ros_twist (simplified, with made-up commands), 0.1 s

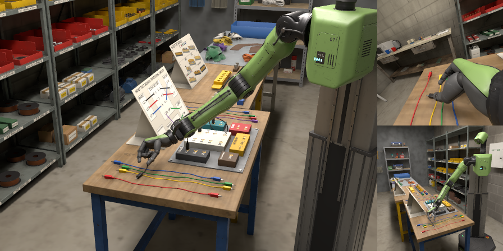R 467 -538 854, 75 30 -59, 38 -93 1, 13, tips 15 27 125, 15 67 125, 7 43 74, -10 41 66. Base. Camera 1396 707 1676, -63 -67 -40, -73 68 1

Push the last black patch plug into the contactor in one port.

twist: {linear: {x: -0.001, y: -0.011, z: -0.020}, angular: {x: -0.05, y: 0.17, z: -0.08}}
gripper: {position: 0.013}
thumb: {thumb_x: 0.000, thumb_y: 0.000, thumb_z: 0.000}
index: {index_x: 0.000, index_y: 0.000, index_z: 0.000}
middle: {middle_x: 0.000, middle_y: 0.000, middle_z: 0.000}
ring: {ring_x: 0.000, ring_y: 0.000, ring_z: 0.000}
cmd_vel: {linear: {x: 0.000, y: 0.000}, angular: {z: 0.00}}
